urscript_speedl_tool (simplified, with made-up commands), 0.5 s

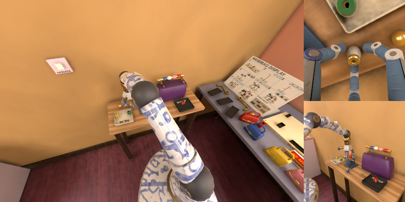R -158 654 537, -1 100 1, -74 -1 67, 38, tips 0 -27 147, 23 13 147, -24 14 146. Camera 675, 0 76 66, 100 0 0

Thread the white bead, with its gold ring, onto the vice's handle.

speedl(in_tool([-0.002, -0.001, 0.002, 0.00, 0.00, 0.00]), a=5)
rq_move(220)
set_thumb([0.000, 0.020, 0.000])
set_index([-0.014, -0.007, 0.000])
set_middle([0.012, -0.008, 0.000])
